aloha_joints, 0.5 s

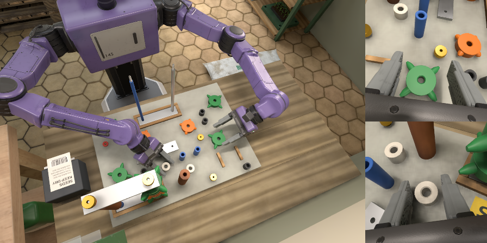R joints 110 29 61 96 55 36 47, 645 -20 33, 65 41 -64, 54 -84 0, 43. L joints 85 42 106 56 95 106 -112, 627 214 87, -4 -77 -64, -100 5 0, 66. Torso joints 538. Base. Camera 785 -66 786, -34 22 -91, 42 91 6
[1.480, 0.730, 1.845, 0.974, 1.665, 1.852, -1.948, 0.70, 1.921, 0.509, 1.069, 1.673, 0.954, 0.627, 0.821, 0.46, 0.538, 0.000, 0.000, 0.000]

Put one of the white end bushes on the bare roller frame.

[1.479, 0.730, 1.845, 0.974, 1.665, 1.852, -1.948, 0.70, 1.927, 0.509, 1.070, 1.672, 0.965, 0.629, 0.812, 0.22, 0.538, 0.000, 0.000, 0.000]
